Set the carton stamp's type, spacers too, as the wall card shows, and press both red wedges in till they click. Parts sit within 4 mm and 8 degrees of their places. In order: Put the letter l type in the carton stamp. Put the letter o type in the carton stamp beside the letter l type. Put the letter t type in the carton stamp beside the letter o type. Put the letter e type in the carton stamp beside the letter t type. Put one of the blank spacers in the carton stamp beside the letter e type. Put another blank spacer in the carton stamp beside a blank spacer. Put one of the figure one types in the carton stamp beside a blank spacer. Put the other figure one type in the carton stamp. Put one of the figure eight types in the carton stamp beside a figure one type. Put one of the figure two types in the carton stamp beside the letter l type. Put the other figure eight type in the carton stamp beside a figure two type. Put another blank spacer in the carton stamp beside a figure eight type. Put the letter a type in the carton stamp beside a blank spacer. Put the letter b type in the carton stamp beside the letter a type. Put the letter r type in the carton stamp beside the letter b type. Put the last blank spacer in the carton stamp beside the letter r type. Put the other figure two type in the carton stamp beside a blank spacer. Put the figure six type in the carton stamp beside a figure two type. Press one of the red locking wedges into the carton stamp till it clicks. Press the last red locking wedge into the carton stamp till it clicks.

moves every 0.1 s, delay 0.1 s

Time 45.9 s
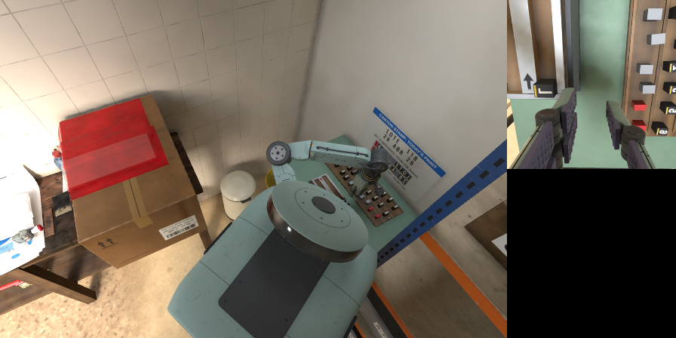C555 R615765400500600500589501545030e528718418

R560516512501499499500e555502510
R558517512e553504506
R557517512e552508504
R559519513e553511501
R557520512e551512498
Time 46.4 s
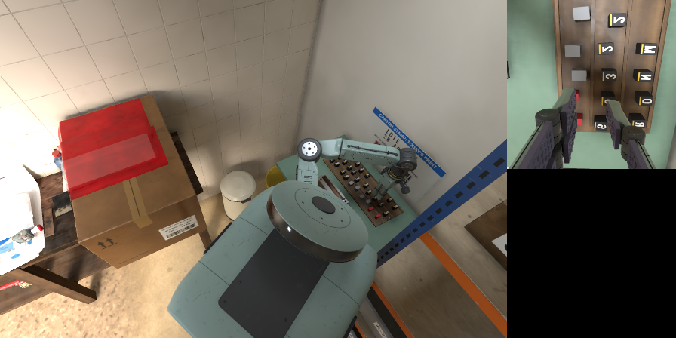C555 R649773407499600500589501545030e558720423

R546525509e540514498
R533529507
R518527504
R507522502
R500512501
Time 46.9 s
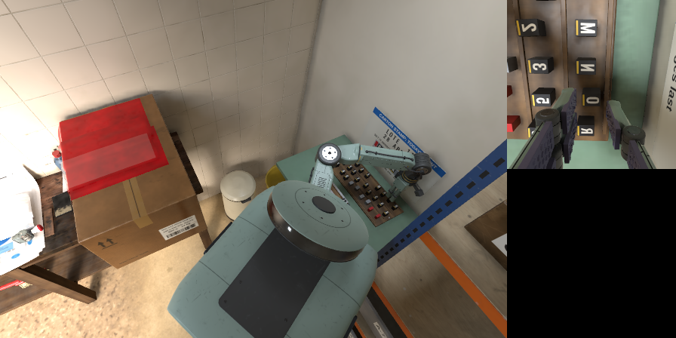C555 R667785411499600500589501546030e578728423

R499504500500499499500
hold
hold
R500504500500501500500
R499508500
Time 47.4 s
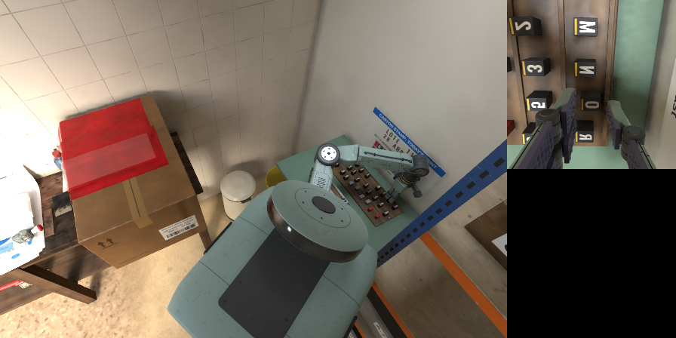C555 R667788411500600500589500546030e577729423

R499510500500501500500
R500509500
R500506500
R500503500
hold
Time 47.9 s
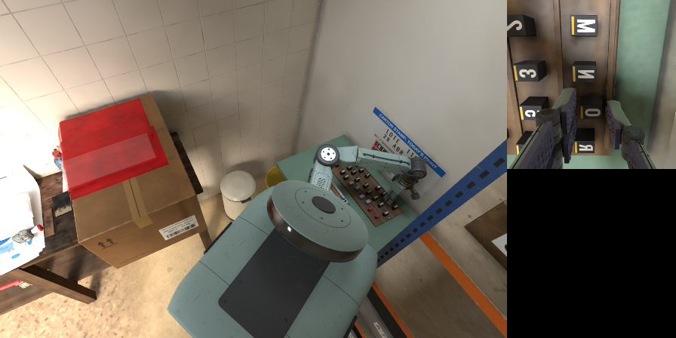C555 R667792411500600500589500545030e577732424

R500501500500500500487
hold
hold
hold
R500498500
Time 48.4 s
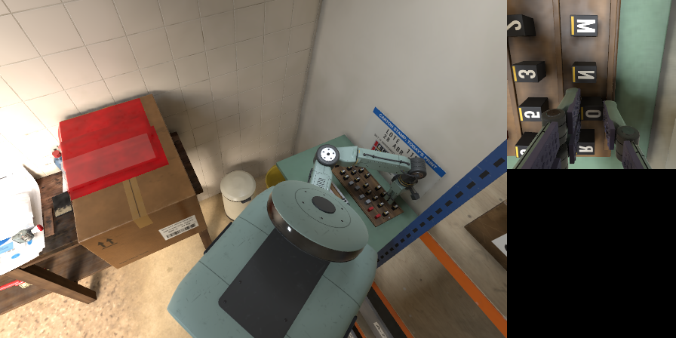C555 R667793411500600500589500545022e577732424

R500489500e498492498
R499478500e498486496
R493468499e492484497
R484465498e484482498
R468468496500500500500
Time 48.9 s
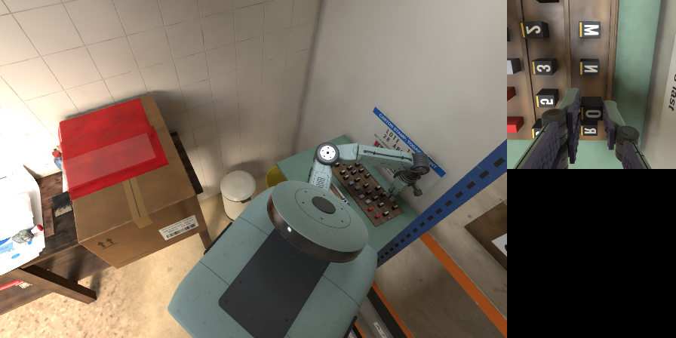C555 R665783411501600500589499545022e576727423

R455474494500500500500
R448477493500500499500
R447479493
R445480493500500500500e446490495
R446481493500500500500e447492492
